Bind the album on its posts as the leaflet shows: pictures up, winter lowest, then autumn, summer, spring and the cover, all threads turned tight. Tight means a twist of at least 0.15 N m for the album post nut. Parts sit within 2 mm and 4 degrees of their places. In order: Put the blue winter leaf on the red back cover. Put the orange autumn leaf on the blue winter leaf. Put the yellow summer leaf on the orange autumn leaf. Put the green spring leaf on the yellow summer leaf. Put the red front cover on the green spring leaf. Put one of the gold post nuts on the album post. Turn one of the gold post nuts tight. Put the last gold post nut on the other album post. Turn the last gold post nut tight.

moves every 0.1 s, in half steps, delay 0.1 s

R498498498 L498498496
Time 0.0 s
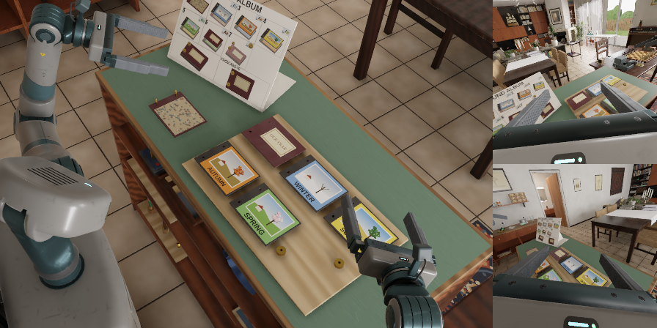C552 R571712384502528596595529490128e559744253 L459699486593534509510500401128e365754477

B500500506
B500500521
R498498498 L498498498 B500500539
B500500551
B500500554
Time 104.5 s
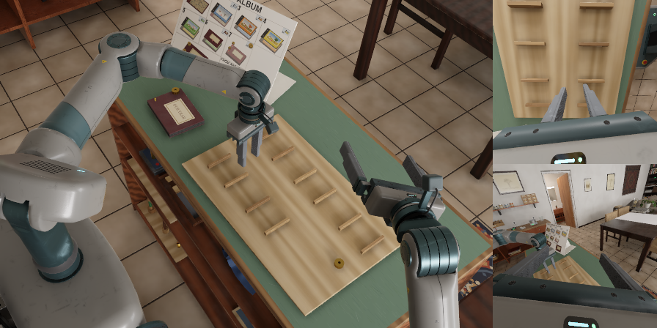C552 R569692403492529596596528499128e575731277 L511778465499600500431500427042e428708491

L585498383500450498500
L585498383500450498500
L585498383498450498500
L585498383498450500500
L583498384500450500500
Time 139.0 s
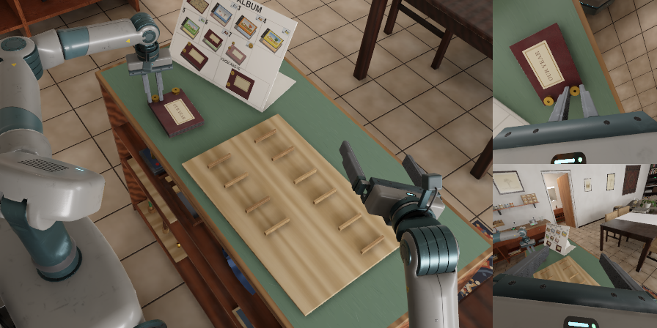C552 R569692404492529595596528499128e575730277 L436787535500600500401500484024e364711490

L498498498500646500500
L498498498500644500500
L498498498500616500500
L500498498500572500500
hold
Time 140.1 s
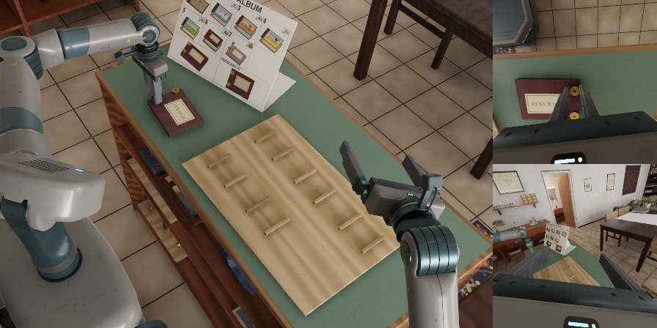C552 R569692404492529595596528500128e575730277 L436787535500600500437500577033e364711490

L500498496
L500498496502490500500
L500498496502450500500
L500496498500408500500
L500496498500378500500
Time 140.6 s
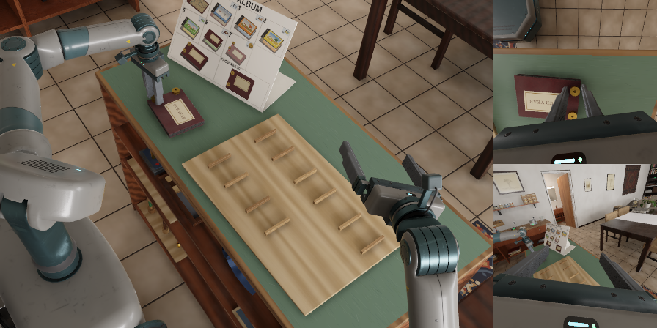C552 R569692404492529595596528500128e575730277 L436787535500600500426500568033e364711490

L500496498500366500500e506498502
L500496498500364500500
L500496498500362498500
L498498498500362500500
L498498498500362500500
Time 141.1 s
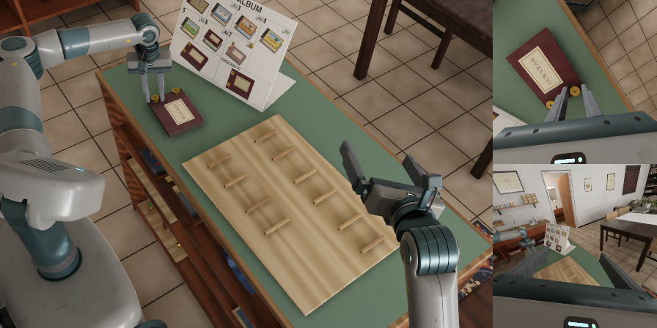C552 R569692404492529595596528500128e575730277 L436787535500600500402500479033e364711490

L500496498500362500500
L500496498502362500500e504496502
L500496496502362500500
L500496496500362500500
L500496498500362498500
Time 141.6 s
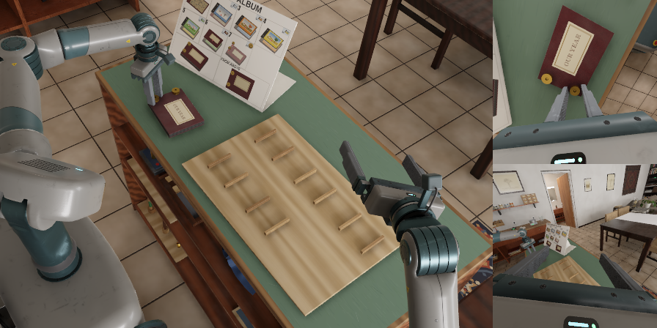C552 R569692404492529595596528499128e575730277 L436787535500600500464500407033e364711490

L498498498500362498500
L498498498500362500500
L500498498500362500500
L500496498500362500500e508496504
L500498498500372500500
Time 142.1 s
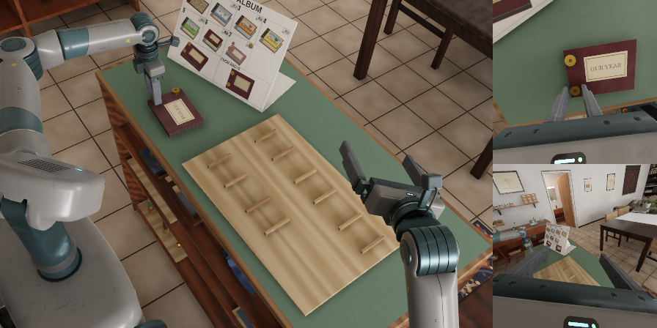C552 R569692404492529595596528499128e575730277 L436787535500600500558500419033e364712490

L500496498500410500500
L500496496500452500500
hold
L500498496502496500479
hold
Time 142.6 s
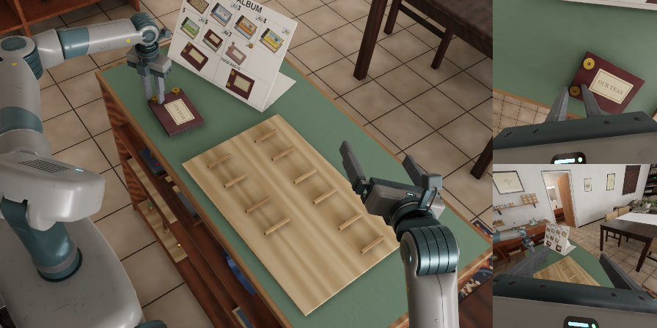C552 R569692404492529595596528500128e575730277 L436787535500600500590500456033e364711490

L498498498
hold
L498498498500510500500
L500498498500546500500
L500500498500584500500
L500502498500614500500
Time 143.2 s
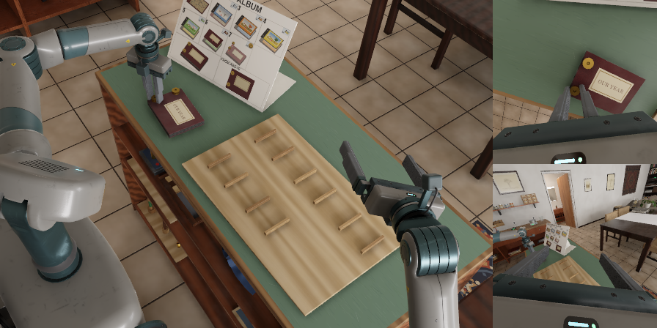C552 R569692404492529595596528500128e575730277 L436787535500600500587500450024e364711490

L500502498500624500500
L498504498500628500500
L498504498500630500500
L498506498500630502500e506496502
L498506498500630502500
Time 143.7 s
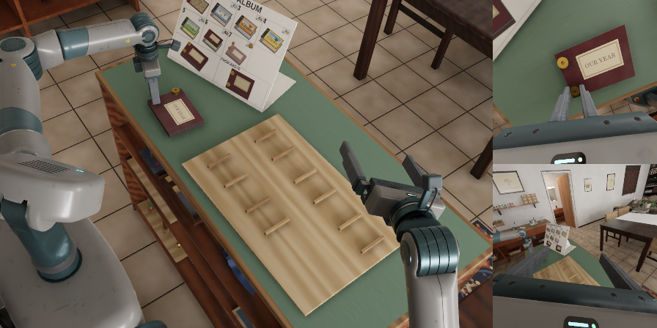C552 R569692403492529596596528500128e575730277 L436787535501600500519500402024e364712489

L500506498500630500500
L500506498500630500500
L500506498500630500500
L498506498500628500500
L498506498500628500500
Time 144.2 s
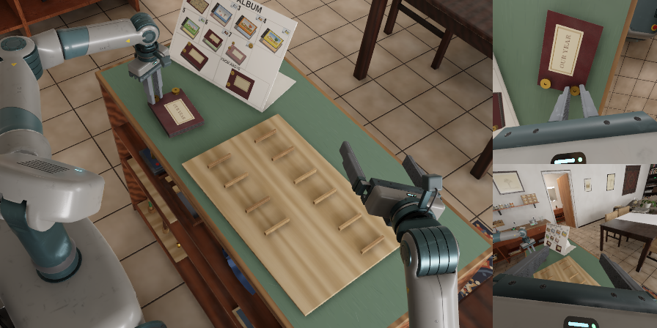C552 R569692403492529596596528500128e575730277 L436787535500600500433500426024e364711490

L498506498500630500500
L498506498500630500500
L498506498500620500500e504496502
L498506498500584500500
L498506498500546500500
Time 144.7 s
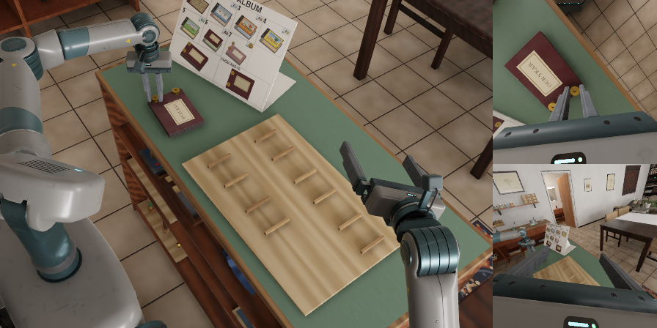C552 R569692403492529596596528500128e575730277 L436787535500600500400500508024e364712490

hold
hold
hold
hold
L498502498
L498500498500502500514
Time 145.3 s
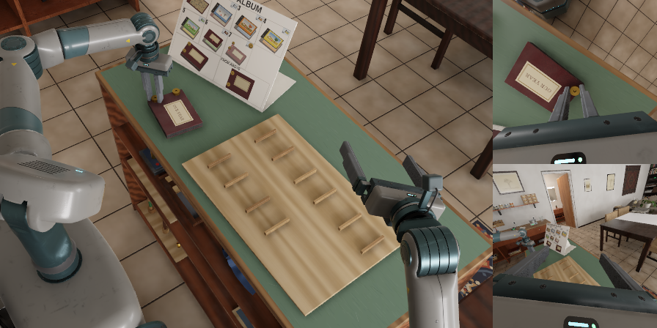C552 R569692403492529596596528500128e575730277 L436787535500600500404500527024e364711490

hold
L500498498
hold
L500492496
L500478496
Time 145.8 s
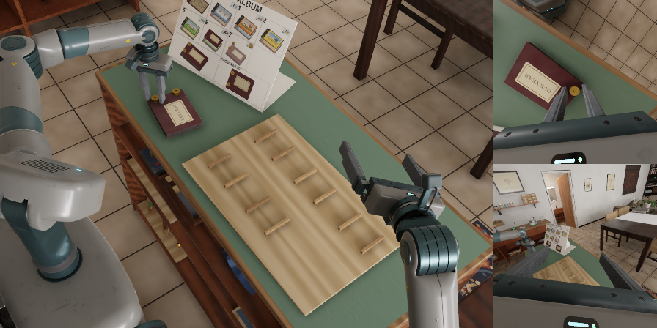C552 R569692404492529595596528500128e575730277 L436787535500600500404500528038e364711490

L500458498504498500500
L500438500516496498500
L500424500530494495532
L498416496542494491500
L496416490546494491500
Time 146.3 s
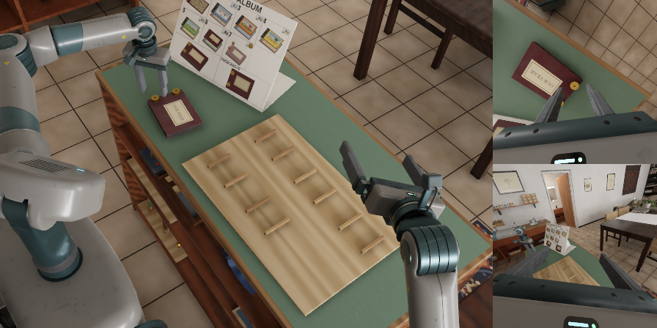C552 R569692404492529595596528500128e575730277 L436778535502600510403499526069e361709489

L493418482548494489500
L493422474548494491500
L491424466548492491500
L491428460548492491500
L489438462542494491500
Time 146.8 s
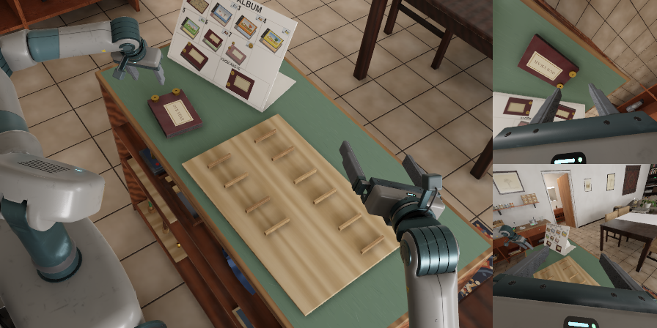C552 R569692404492529595596528500128e575730277 L435761531507590543402498521070e348706483

L491450466534496493500
L493466476522496495500
L496480486514498498500
L498490494
hold
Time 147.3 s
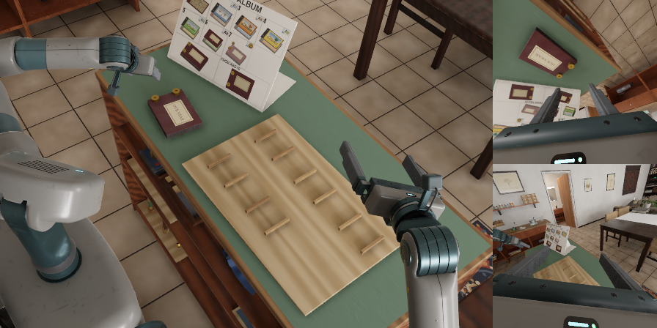C552 R569692404492529595596528500128e575730277 L433753526509579561402498517070e343706480

hold
hold
hold
hold
hold
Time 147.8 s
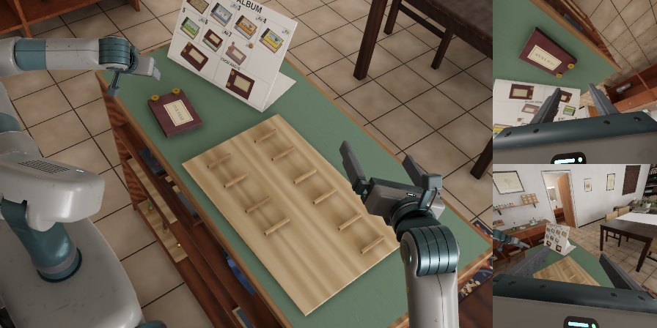C552 R569692404492529595596528500128e575730277 L433753526509579561402498517070e342706480

hold
hold
hold
hold
hold
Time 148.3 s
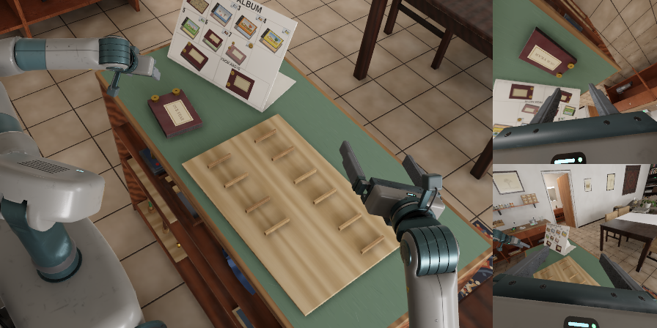C552 R569692404492529595596528500128e575730277 L433753526509579561402498517070e342706480

done
